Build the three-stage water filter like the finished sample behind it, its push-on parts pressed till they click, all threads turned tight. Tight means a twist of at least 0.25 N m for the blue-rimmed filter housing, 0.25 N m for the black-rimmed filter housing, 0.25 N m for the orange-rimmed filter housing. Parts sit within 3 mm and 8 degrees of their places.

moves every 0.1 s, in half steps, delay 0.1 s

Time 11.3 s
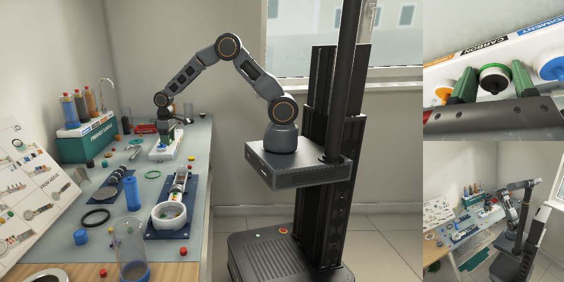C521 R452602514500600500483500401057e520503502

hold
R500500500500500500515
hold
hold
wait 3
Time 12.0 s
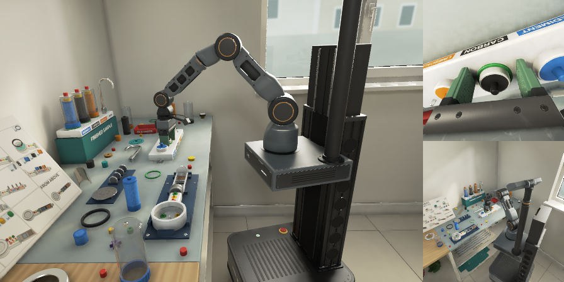C521 R452602514500600500483500401072e520503502

R499492497500500500505
R500470493500498500500
R499448478500494500500
R497432456500490500500
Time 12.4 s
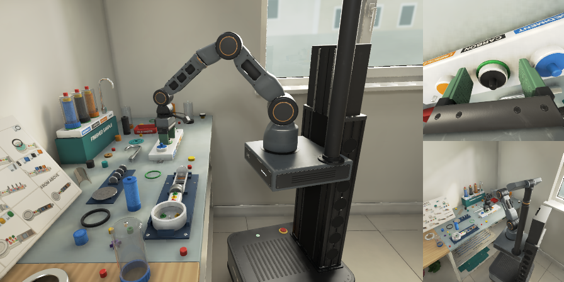C521 R452598513500600500484500401077e521502502

R496436431500484500500
R494456411500478500500
R493476399500476500500
R491492393500476500500
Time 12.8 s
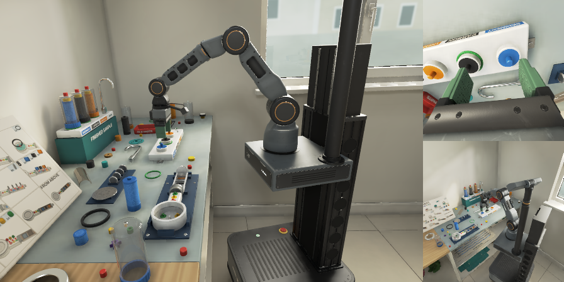C521 R451587498500600500497500400077e526498496

R492502391500474500500
R494514393498474499500
R494524397498476499500
R493534399498478499500
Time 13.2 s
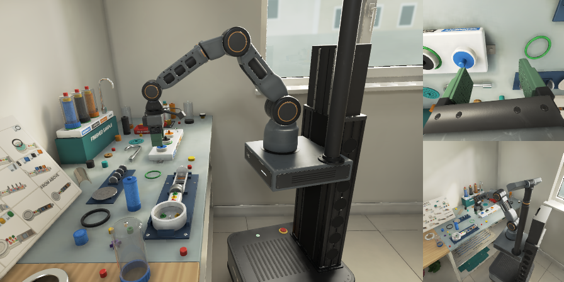C521 R449588475500600500515500401077e525499487

R493542406500480500500
R494550416499482502500
R496550431499484502500
R497542451500490500500
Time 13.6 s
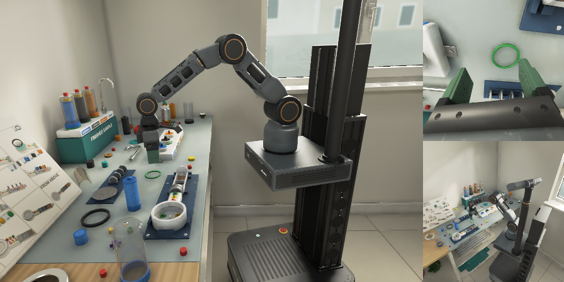C521 R448597457500600500528500404077e520504479

R497530470500494500500
R499516487
hold
hold
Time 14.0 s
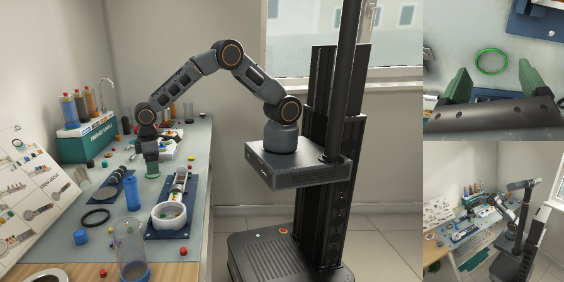C521 R448602451500600500532500405077e517509474

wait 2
R498514503
R496530507
R497536505
R501528503
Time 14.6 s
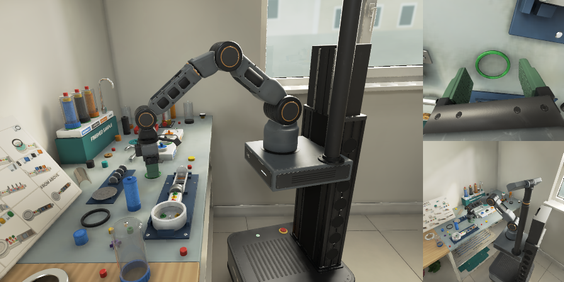C521 R447606452500600500532500405077e515510474

R502516501
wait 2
R500498500500500500470
hold
R500500500
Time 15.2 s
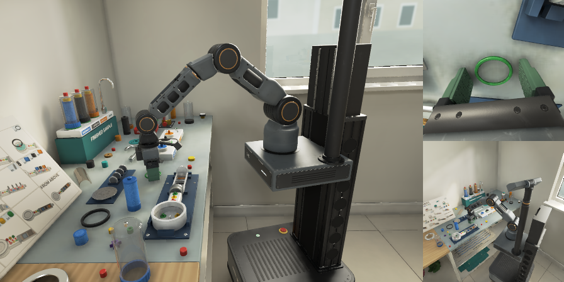C521 R447609452500600500532500405077e514512474

hold
hold
hold
hold
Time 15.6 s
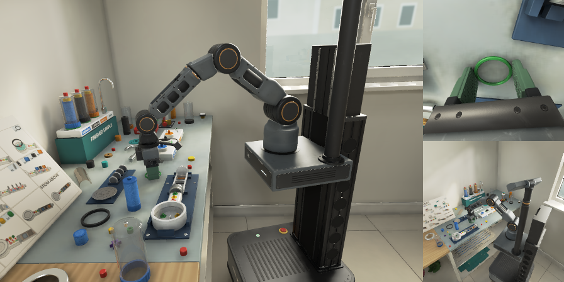C521 R447609452500600500532500405058e514512474

hold
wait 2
R500480512500502500500
R500458526500506500500
R503440549497510501500
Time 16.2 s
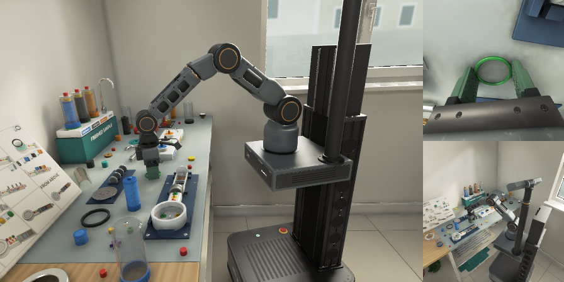C521 R447608453500600500532500405058e514511475

R503438568498514499500
R503438582500518500500
R504442585503520499500
R504446588501520498500
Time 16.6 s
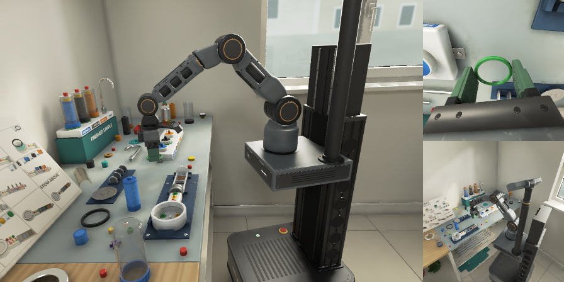C521 R448595466500600499522499403058e520503482

R503456589500520500500
R504482588500520500500
R503508578501518498500
R501522559501514498500
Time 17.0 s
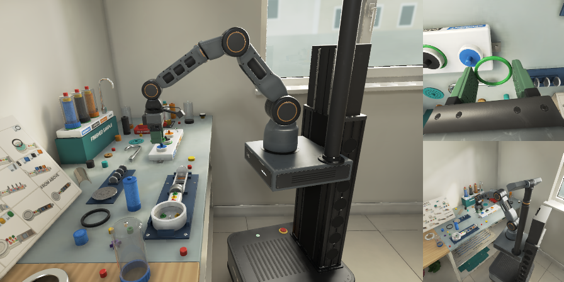C521 R449587484500600499508499400058e524499490

R501524540502510501500
R502516520
R501506506500502500500
R500500500
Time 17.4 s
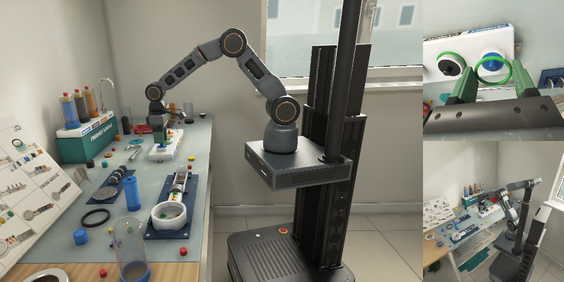C521 R449591493500600500500500400058e523500493

hold
R500502500
R500506500
R498514499
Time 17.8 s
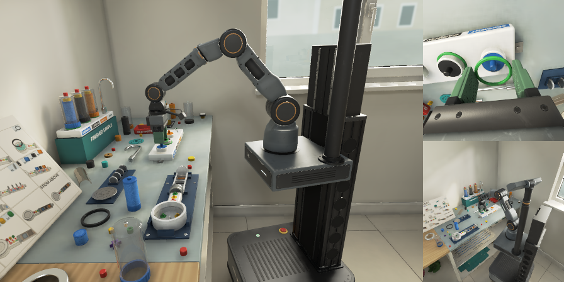C521 R449591493500600499500499400058e523500493

R497524501
R499532502
R500530500
R500522500
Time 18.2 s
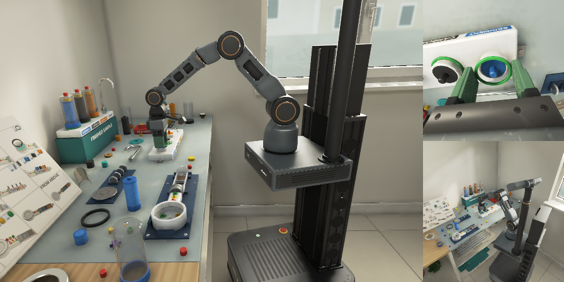C521 R449597493500600499500499400058e521501493

R500516500
R500514500
R500516500
R500516500
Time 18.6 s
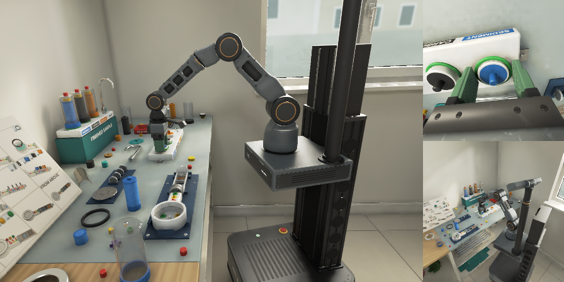C521 R449600493500600499500499400058e519503493

R500510500
hold
hold
R500500500
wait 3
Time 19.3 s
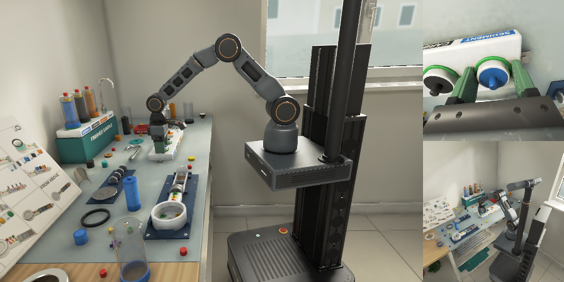C521 R449602493500600499500499400058e519503493

R500500500500500500514
hold
hold
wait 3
R500490500500500500468
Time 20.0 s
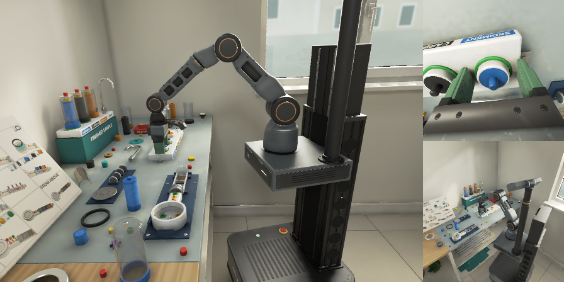C521 R449602493500600499500499400072e519503493

R503468499
R507440497
R511414493500498500500
R515396491
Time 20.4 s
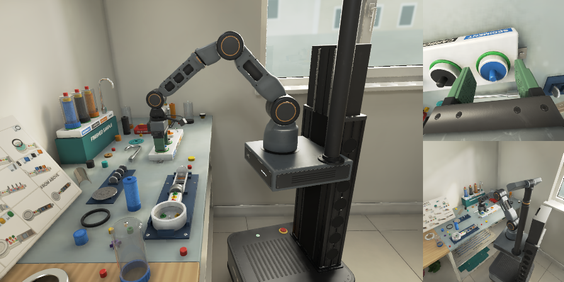C521 R449595493500600499500499400060e522501493

R515390491500498500500
R518394490500498500500
R521402489500496500500
R525418487501496498500
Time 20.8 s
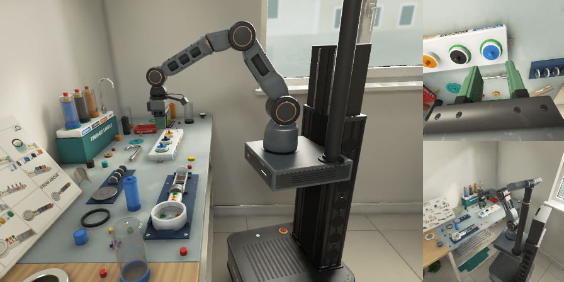C521 R453574491499600500502500400040e532494493

R529456483501494498500
R528488482
hold
R506500499
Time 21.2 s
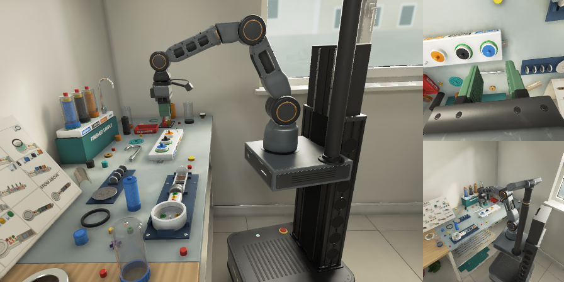C521 R458563488500600500505500400040e540490492

hold
R500500500
B499500501
B497500506
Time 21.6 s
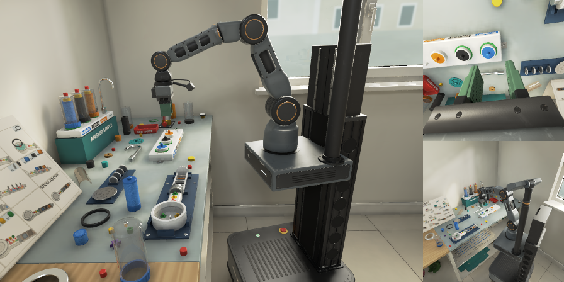C521 R459563487500600500505500400040e540490492

B494500514
B490500525
R501500498 B486500534
B483499542
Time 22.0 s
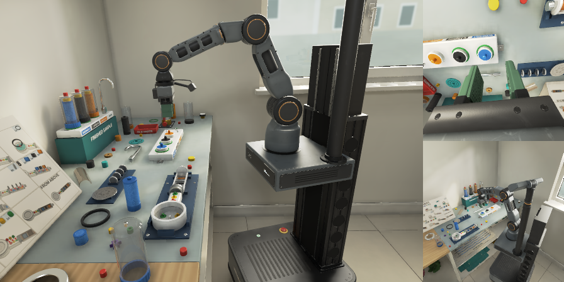C521 R461563484500600500508500400040e543490491

B480499549
R501500498500498500500 B476499556
B473498561
B471498568
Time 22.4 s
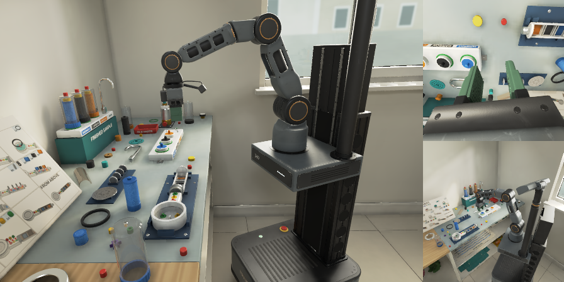C521 R472563469500600500522500403040e552490487

B469498573
B467498576
B465497581
B464497584
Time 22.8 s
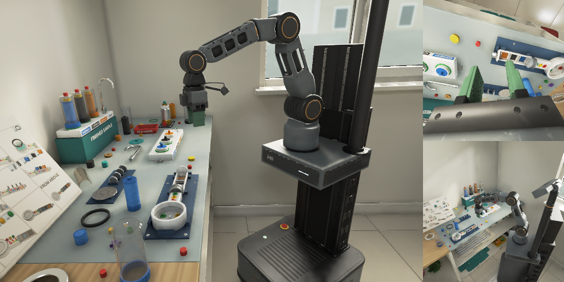C521 R493563450500600500542500409040e567490484

R501500498 B463497586
B463497585
B463497586
B463497585
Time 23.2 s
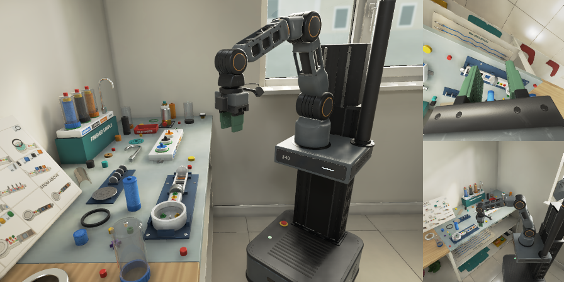C521 R522563433500600500563500423040e585490484

B464497583
B465497581
B467497576
R497500501 B469497571
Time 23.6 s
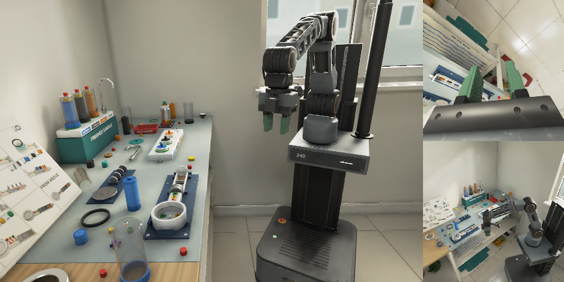C521 R553563424500600500580500440040e602490489

B471498566
B474498560
B476498554
B480498547
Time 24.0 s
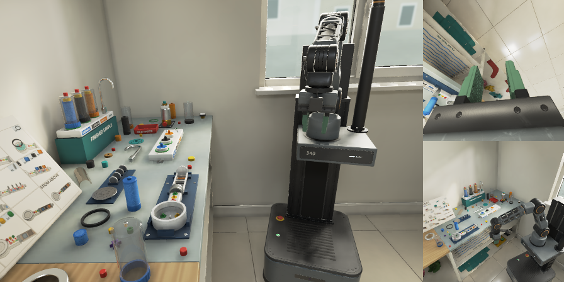C521 R580563423500600500590500457040e615490496

R498500499 B483499538
B487499530
B490499523
B494499516
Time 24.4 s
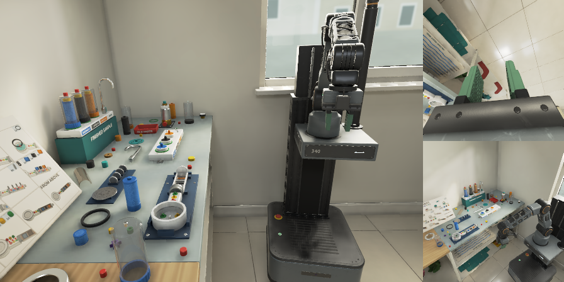C521 R595563424500600500595500468040e621490501

R497500501 B499499507
B509499502
B523499501
R500502496500502500500 B538499503
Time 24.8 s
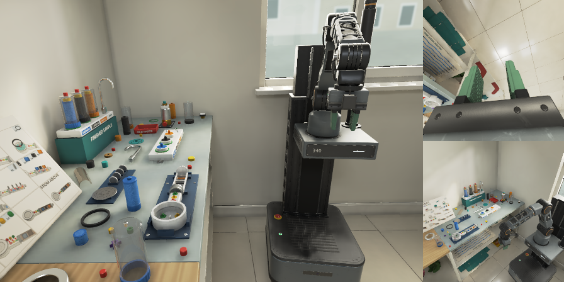C521 R598563425500600500595500470040e622490502

B550500507
R501502498500500500500 B558500507
B561500505
B561500504
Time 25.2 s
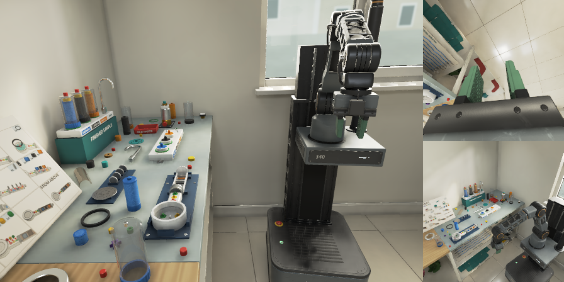C521 R594563406500600500595500469040e619490483

B556501504
B547501504
B534501503
B519501502
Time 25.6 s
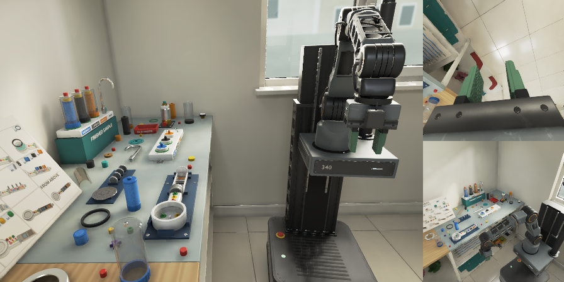C521 R591563382500600500595500470040e616490460

hold
hold
R499498502
hold
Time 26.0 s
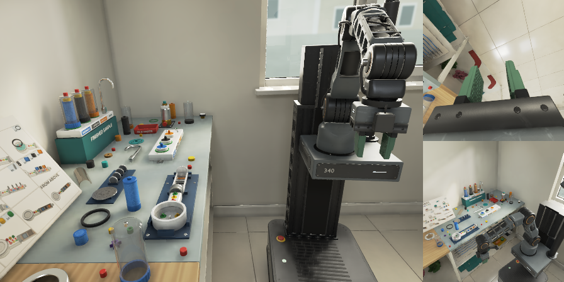C521 R591563378500600500596500470040e615490455

hold
hold
hold
hold
